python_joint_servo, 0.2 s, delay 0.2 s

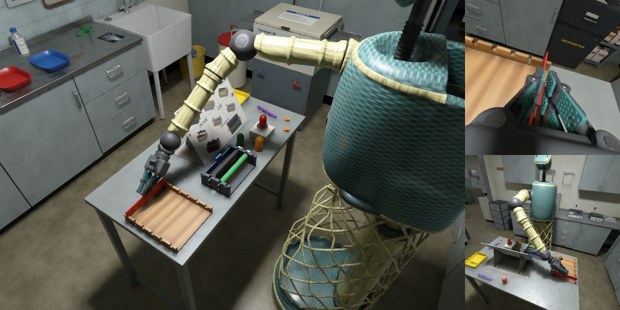R joints 93 -5 41 70 49 -16 55, 810 339 91, 13 80 -58, 99 -16 0, 7. Torso joints 844. Base. Camera 134 951 1105, 30 -65 -70, -91 -42 0
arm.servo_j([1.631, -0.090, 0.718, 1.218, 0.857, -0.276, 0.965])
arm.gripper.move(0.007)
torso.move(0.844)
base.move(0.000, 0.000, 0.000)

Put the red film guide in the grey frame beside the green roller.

arm.servo_j([1.664, -0.088, 0.716, 1.240, 0.861, -0.279, 0.982])
arm.gripper.move(0.000)
